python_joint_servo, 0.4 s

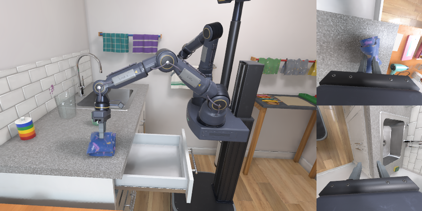R joints -88 43 -147 134 54 58 3, 311 -330 1144, 58 1 -82, 82 1 58, 45. L joints -1 55 -22 57 -19 65 -2, 615 378 989, -2 28 -96, -2 96 28, 13. Torso joints 592. Base. Camera 327 1079 1451, 4 -92 -39, -100 -6 3
right.servo_j([-1.530, 0.751, -2.563, 2.338, 0.934, 1.008, 0.051])
right.gripper.move(0.045)
left.servo_j([-0.022, 0.954, -0.388, 0.993, -0.340, 1.139, -0.035])
left.gripper.move(0.013)
torso.move(0.592)
base.move(0.000, 0.000, 0.000)

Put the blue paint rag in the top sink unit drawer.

left.servo_j([-0.025, 0.935, -0.390, 0.996, -0.342, 1.152, -0.042])
left.gripper.move(0.009)
base.move(0.000, 0.000, -0.001)
